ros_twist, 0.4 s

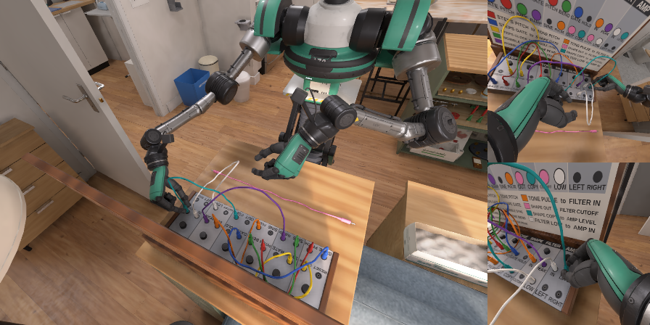R 676 -210 84, -6 65 -76, 100 10 1, 0, tips 17 36 124, 16 56 125, 7 45 63, -10 43 56, -22 42 51. L 539 -31 212, -3 -82 -57, -92 -19 33, 9, tips 15 -30 124, 15 -64 126, 6 -43 74, -9 -40 66, -21 -39 60. Base. Camera 877 145 635, -57 -37 -73, -46 88 -8

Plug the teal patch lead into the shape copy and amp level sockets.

right_twist: {linear: {x: -0.001, y: 0.000, z: 0.010}, angular: {x: 0.01, y: 0.00, z: 0.00}}
right_gripper: {position: 0.000}
right_thumb: {thumb_x: 0.001, thumb_y: -0.026, thumb_z: 0.007}
right_index: {index_x: -0.004, index_y: 0.027, index_z: 0.009}
right_middle: {middle_x: 0.000, middle_y: 0.000, middle_z: 0.000}
right_ring: {ring_x: 0.000, ring_y: 0.000, ring_z: 0.000}
right_little: {little_x: 0.000, little_y: 0.000, little_z: 0.000}
left_twist: {linear: {x: 0.000, y: 0.000, z: 0.000}, angular: {x: 0.00, y: 0.00, z: 0.00}}
left_gripper: {position: 0.009}
left_thumb: {thumb_x: 0.000, thumb_y: 0.000, thumb_z: 0.000}
left_index: {index_x: 0.000, index_y: 0.000, index_z: 0.000}
left_middle: {middle_x: 0.000, middle_y: 0.000, middle_z: 0.000}
left_ring: {ring_x: 0.000, ring_y: 0.000, ring_z: 0.000}
left_little: {little_x: 0.000, little_y: 0.000, little_z: 0.000}
cmd_vel: {linear: {x: 0.000, y: 0.000}, angular: {z: 0.000}}
